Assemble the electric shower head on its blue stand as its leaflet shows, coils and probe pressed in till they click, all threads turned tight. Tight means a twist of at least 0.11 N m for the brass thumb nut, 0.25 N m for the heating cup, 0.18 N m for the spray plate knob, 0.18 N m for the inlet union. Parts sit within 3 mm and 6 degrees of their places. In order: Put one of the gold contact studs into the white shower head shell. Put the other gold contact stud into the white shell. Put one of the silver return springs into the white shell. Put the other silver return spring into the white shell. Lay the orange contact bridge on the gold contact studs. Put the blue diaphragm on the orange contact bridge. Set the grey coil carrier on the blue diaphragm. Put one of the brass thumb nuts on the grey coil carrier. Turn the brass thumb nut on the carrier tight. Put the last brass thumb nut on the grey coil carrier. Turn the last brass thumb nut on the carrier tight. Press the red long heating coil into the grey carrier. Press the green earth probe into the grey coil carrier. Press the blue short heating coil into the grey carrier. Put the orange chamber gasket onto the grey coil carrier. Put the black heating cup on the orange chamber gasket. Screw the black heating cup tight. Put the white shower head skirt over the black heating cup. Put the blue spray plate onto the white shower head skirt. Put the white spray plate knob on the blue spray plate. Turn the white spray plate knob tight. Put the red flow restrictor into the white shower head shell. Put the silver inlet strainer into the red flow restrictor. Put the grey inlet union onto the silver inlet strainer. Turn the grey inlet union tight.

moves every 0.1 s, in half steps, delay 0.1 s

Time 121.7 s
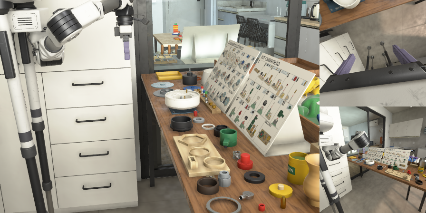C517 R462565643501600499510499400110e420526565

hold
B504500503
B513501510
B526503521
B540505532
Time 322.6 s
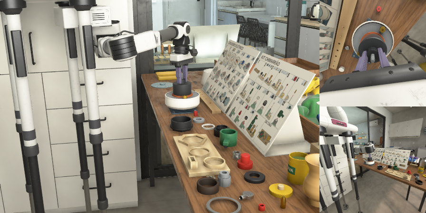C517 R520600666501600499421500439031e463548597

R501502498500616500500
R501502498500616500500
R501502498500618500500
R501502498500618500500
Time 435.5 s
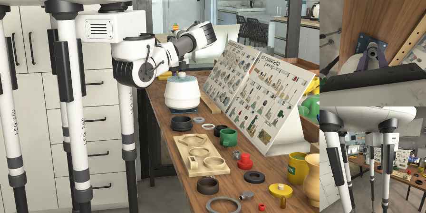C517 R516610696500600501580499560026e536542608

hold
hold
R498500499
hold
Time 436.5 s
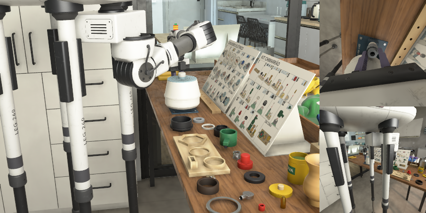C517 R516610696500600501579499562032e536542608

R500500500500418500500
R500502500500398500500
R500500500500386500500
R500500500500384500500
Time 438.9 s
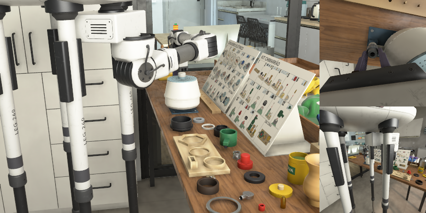C517 R516610696500600501566501424032e538552608

R500500500500382500500
R500500500500386500500
R500500500500406500500
R500500500500430500500
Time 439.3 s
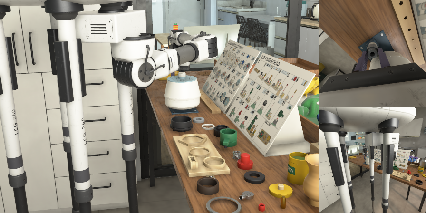C517 R516610696500600501600500491032e538553607

R500500500500460500500
hold
hold
R500500500500502500485
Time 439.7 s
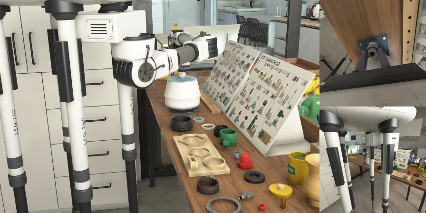C517 R516610696500600501600500509032e538553607

hold
R500500500500500500500
hold
hold
hold
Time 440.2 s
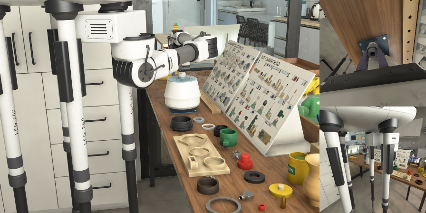C517 R516610696500600501600500509026e538553607

R500500500500524500500
R500500500500552500500
R502500501500582500500
R502500501500602500500
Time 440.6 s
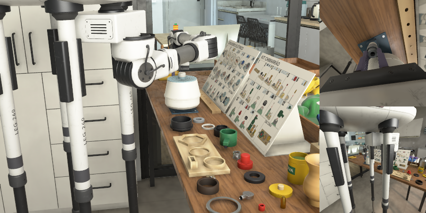C517 R516610696500600501597501477026e538553607

R502500501500614500500
R502500501500618500500
R502500501500618500500
R502500501499618502500
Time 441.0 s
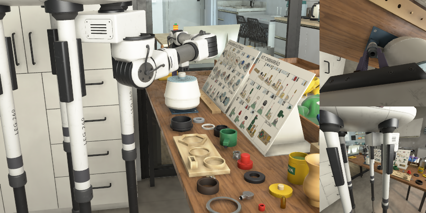C517 R516610696500600501551501414026e538552608

R502500501499616502500
R502500501500616500500
R503502499500618500500
R503502499500618500500
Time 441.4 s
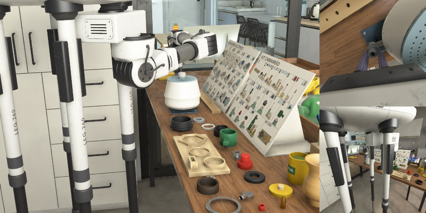C517 R515610696500600502462501408026e538551608

R503502499500618500500
R503502499500616500500
R503502499499616502500
R503502499499616502500
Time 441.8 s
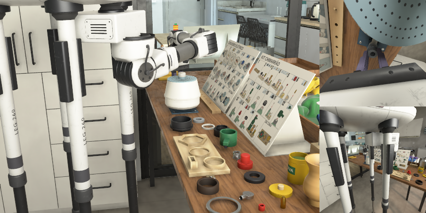C517 R516610696500600502411501455026e538550608

R503502499499618502500
R501502498497618501500
R501502498499618502500
R501502498499616502500
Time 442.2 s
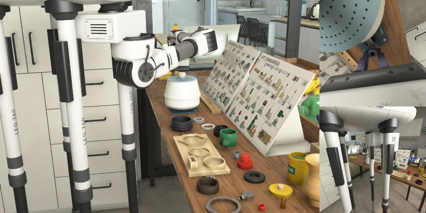C517 R516611697500600502406500535026e538548608

R501502498499616502500
R501502498499618502500
R501502498499618502500
R501502498499616502500
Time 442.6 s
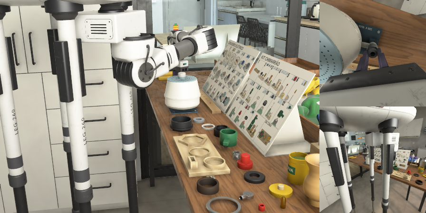C517 R516611696500600501462499593026e537546608

R501502498500616500500
R501502498500618500500
R501502498500618500500
R501502498500614500500
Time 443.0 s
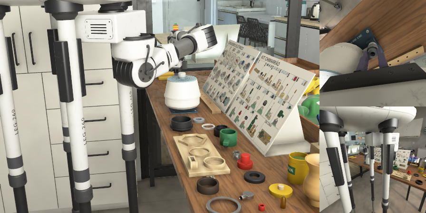C517 R516611696500600501542499591026e537544608

R501502498500594500500
R503502499499572502510
R503502499499540502506
R503502499500516500500
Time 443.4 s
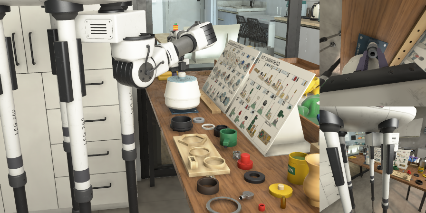C517 R516611696500600501582499558028e536542608

hold
hold
hold
R497500501500478500500
R497500501500454500500
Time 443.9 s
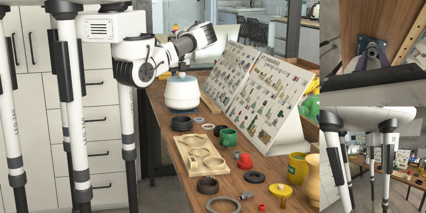C517 R516611696500600501582499557032e536543608

R500500500500424500500
R500500500500406500500
R500500500500394500500
R499500502500392500500
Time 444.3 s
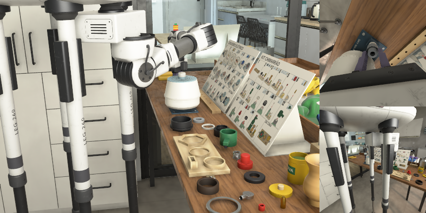C517 R516611696500600501540499592032e537545608

R500500500501392498500
R500500500501392498500
R500500500500392500500
R500500500500392500500
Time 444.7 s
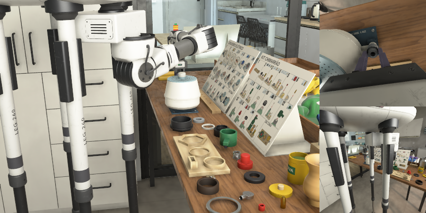C517 R516611696500600501465499594032e537547608

R497500501500392500500
R500500500500390500500
R500500500500390500500
R500500500500392500500
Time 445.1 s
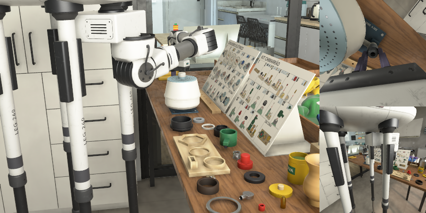C517 R516611696500600501410499543032e538548608

R500500500500392500500
R500500500500392500500
R500500500502392501500
R500500500502392501500
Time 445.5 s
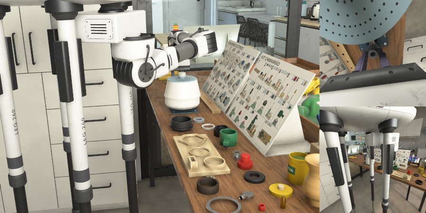C517 R516611696500600501405500469032e538550608

R500500500501392498500
R500500500501392498500
R500500500500392500500
R500500500500396500500
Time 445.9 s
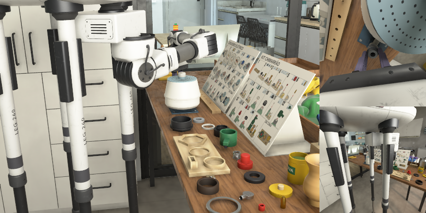C517 R516611696500600501461501408032e538551608

R500500500500412500500
R500500500500434500500
R500500500500464500500
hold
